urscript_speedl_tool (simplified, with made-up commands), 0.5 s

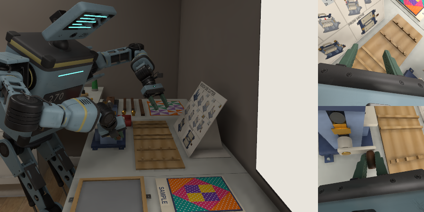R -170 479 1218, 19 71 68, 93 -35 10, 19. L 21 386 1398, 46 71 -53, -76 1 -65, 60. Base. Camera 554, 1 26 96, 100 -2 0

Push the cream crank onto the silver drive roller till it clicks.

right: speedl(in_tool([-0.031, -0.050, 0.034, 0.00, 0.00, 0.00]), a=5)
right: rq_move(217)
left: speedl(in_tool([0.000, 0.000, 0.000, 0.00, 0.00, 0.00]), a=5)
left: rq_move(115)
set_base([0.000, 0.000, 0.000])
